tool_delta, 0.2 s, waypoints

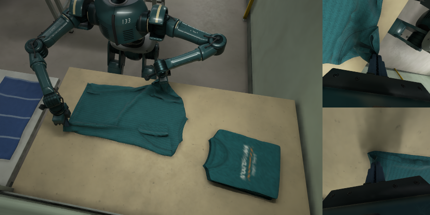R -509 1080 481, -1 99 -13, -6 13 99, 3. L 19 1030 755, 8 92 38, -16 -36 92, 3. Base. Camera 1934, 0 88 48, 100 -1 0

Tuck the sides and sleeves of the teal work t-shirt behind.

R500500500500500500502 L513495511503500496497 B500500500
